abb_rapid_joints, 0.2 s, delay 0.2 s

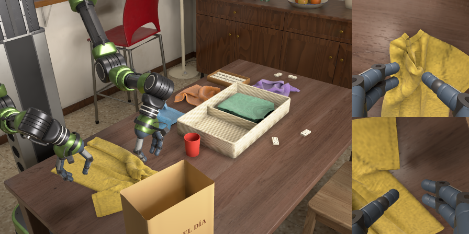R joints 4 4 107 41 -93 120, 507 -171 102, 0 7 -100, -42 -91 -6, 31, tips 0 -25 145, 12 24 146, -12 24 146. L joints -12 32 72 38 -91 111, 645 28 128, 0 0 -100, 5 -100 0, 32, tips 0 25 146, 12 -24 146, -12 -24 147. Torso joints 612. Base. Camera 1406 -639 864, -59 63 -51, 74 67 -4
T_ROB_R: MoveAbsJ [4.2,3.8,107.5,40.8,-93.0,120.0], vmax, fine, tool0;
T_ROB_R: g_MoveTo 31.4;
T_ROB_R: Set_thumb [0.0,-24.8,145.3];
T_ROB_R: Set_index [11.5,23.9,146.4];
T_ROB_R: Set_middle [-11.5,23.6,146.3];
T_ROB_L: MoveAbsJ [-12.4,31.9,72.3,38.2,-91.3,110.8], vmax, fine, tool0;
T_ROB_L: g_MoveTo 31.6;
T_ROB_L: Set_thumb [0.0,25.0,145.6];
T_ROB_L: Set_index [11.5,-23.7,146.2];
T_ROB_L: Set_middle [-11.5,-23.7,146.6];
Set_torso [612.0];
Set_base [0.0,0.0,0.0];

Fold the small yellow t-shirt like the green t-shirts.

T_ROB_R: MoveAbsJ [2.3,13.4,96.2,35.2,-88.3,123.2], vmax, fine, tool0;
T_ROB_R: Set_thumb [0.0,-24.6,145.3];
T_ROB_R: Set_index [11.5,24.4,146.1];
T_ROB_R: Set_middle [-11.5,23.7,146.4];
T_ROB_L: MoveAbsJ [-11.6,33.8,70.0,37.9,-90.3,111.2], vmax, fine, tool0;
T_ROB_L: g_MoveTo 32.0;
T_ROB_L: Set_thumb [0.0,24.8,145.8];
T_ROB_L: Set_index [11.5,-23.3,146.0];
T_ROB_L: Set_middle [-11.5,-24.0,146.7];
Set_base [-0.1,-0.1,0.0];
